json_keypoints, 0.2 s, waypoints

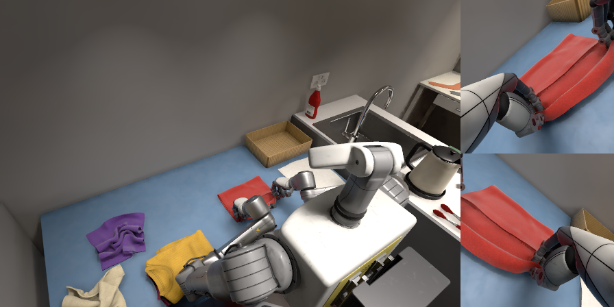R 481 -262 41, -1 0 -100, 100 6 -1, 2, tips 18 47 131, 24 65 135, 6 64 135, -11 59 132. L 466 -46 41, -2 0 -100, -99 10 2, 0, tips 18 -48 130, 25 -65 135, 6 -64 134, -12 -61 131. Base. Camera -120 446 1081, 63 -42 -66, -52 -85 5
{"right": {"points": [482.8, -262.1, 160.5, 470.3, -262.3, 40.7, 491.9, -261.1, 40.4], "thumb": [18.2, 46.7, 131.3], "index": [24.4, 64.9, 135.1], "middle": [6.2, 64.2, 135.2], "ring": [-11.5, 59.3, 131.5]}, "left": {"points": [468.5, -46.3, 160.7, 456.4, -45.3, 40.9, 476.4, -47.3, 40.6], "thumb": [18.5, -48.2, 130.5], "index": [24.5, -65.3, 135.0], "middle": [6.0, -63.7, 134.2], "ring": [-11.6, -61.0, 131.3]}, "base": [0.0, 0.0, 0.000]}

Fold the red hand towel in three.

{"right": {"points": [500.0, -260.5, 174.2, 484.7, -261.7, 54.8, 504.6, -260.4, 53.9], "thumb": [19.2, 62.7, 124.3], "index": [22.6, 50.8, 129.8], "middle": [6.3, 56.2, 132.2], "ring": [-11.5, 59.0, 131.5]}, "left": {"points": [486.9, -46.9, 174.7, 471.0, -45.4, 55.3, 490.9, -47.4, 54.3], "thumb": [19.5, -62.2, 124.4], "index": [22.9, -52.8, 130.6], "middle": [5.9, -58.8, 132.0], "ring": [-11.6, -60.9, 131.3]}}
